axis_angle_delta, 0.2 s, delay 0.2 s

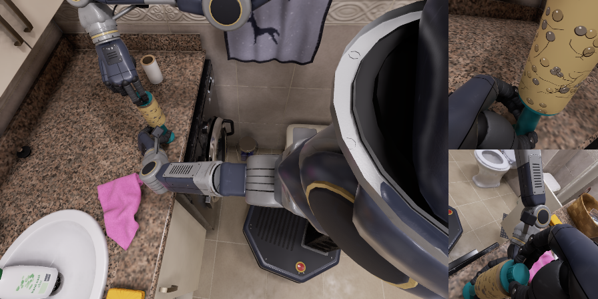R 547 -6 1114, 0 0 -100, -64 77 0, 22, tips 16 29 124, 24 65 125, 6 66 125, -10 42 56, -22 42 51. L 544 -3 926, 0 -79 -62, -100 1 0, 19, tips 16 -30 124, 24 -63 125, 7 -65 125, -10 -43 56, -22 -42 51. Base. Camera 157 291 1595, 23 -39 -89, -93 -35 -9

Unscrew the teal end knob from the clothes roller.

right position: 0.1 0.0 -0.2; rotation: -0.93 -0.34 0.15 0.2; gripper: 2.6; thumb: 0.0 -0.2 0.0; index: 0.0 0.2 0.0; middle: 0.0 0.3 0.0; ring: 0.0 -0.1 0.0; little: 0.0 0.0 0.0
left position: -0.2 0.0 -0.4; rotation: 0.10 0.48 -0.87 0.3; gripper: 0.5; thumb: -0.1 -2.8 -1.1; index: -0.3 1.5 -0.6; middle: -0.1 1.2 -0.5; ring: 0.0 0.0 0.0; little: 0.0 0.0 0.0
base: 0.0 0.0 0.0
